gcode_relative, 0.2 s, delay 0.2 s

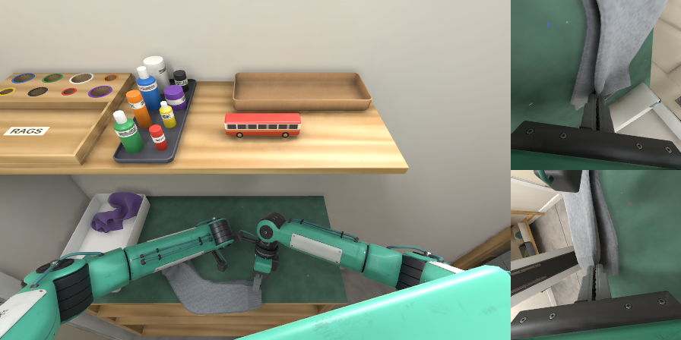R 362 -80 881, -46 34 -82, 78 -29 -55, 2. L 513 143 879, 13 69 -71, -49 67 56, 2. Base. Camera 133 -20 1690, 64 -16 -75, -24 -97 0

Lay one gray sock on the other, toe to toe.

T1 G91 G1 X0.4 Y-0.4 Z0.0 A0.2 B0.2 C0.1 S21.5
T2 G91 G1 X0.5 Y0.0 Z-0.4 A0.0 B0.0 C0.0 S25.1
